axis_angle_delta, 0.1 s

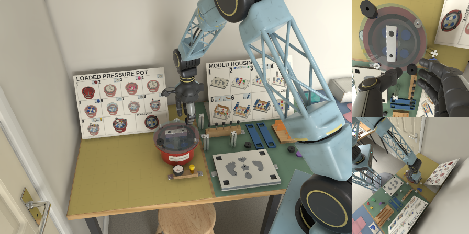R 649 -313 164, -1 0 -100, 68 -73 0, 40, tips 0 -33 176, 30 30 178, 0 31 178, -30 30 178. Camera 137 536 974, 43 -64 -64, -85 -53 -4

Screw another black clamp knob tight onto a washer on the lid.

position: -0.1 -0.1 -0.1; rotation: 0.03 0.00 1.00 25.3; thumb: 0.0 0.0 0.0; index: 0.0 0.0 0.0; middle: 0.0 0.0 0.0; ring: 0.0 0.0 0.0
